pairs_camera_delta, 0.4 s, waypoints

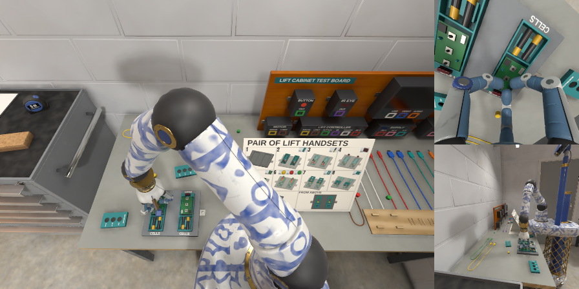R -221 216 772, 1 60 80, -100 0 2, 13, tips 0 -14 133, 13 7 132, -12 7 132. Base. Camera 794, 0 -58 -82

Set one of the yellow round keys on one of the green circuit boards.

position x=-41 y=-98 z=+73 rotation rx=+0.8 ry=-0.4 rz=+0.9 grip=+11 thumb thumb_x=+0 thumb_y=-6 thumb_z=+0 index index_x=+5 index_y=+3 index_z=+0 middle middle_x=-5 middle_y=+3 middle_z=+0 | base forward=+0 left=+0 turn_left=+0.0
